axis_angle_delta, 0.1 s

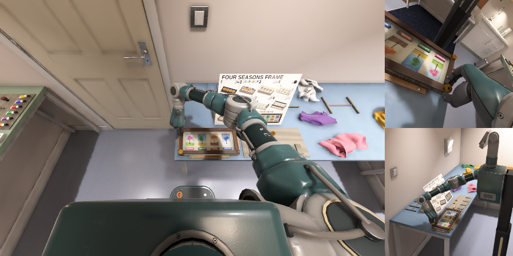R 469 61 833, 1 -1 -100, -99 12 -1, 23, tips 14 28 124, 23 65 125, 6 67 125, -10 43 56, -22 42 51. Base. Head 0 62. Camera 119 0 1493, 47 0 -88, 0 -100 0

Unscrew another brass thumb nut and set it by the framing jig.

position: -0.2 -0.1 0.1; rotation: 0.03 0.00 -1.00 27.0; gripper: 2.6; thumb: 0.1 -0.1 0.0; index: 0.0 0.1 0.0; middle: 0.0 0.2 0.0; ring: 0.0 0.0 0.0; little: 0.1 0.0 0.0
base: 0.0 0.0 0.0
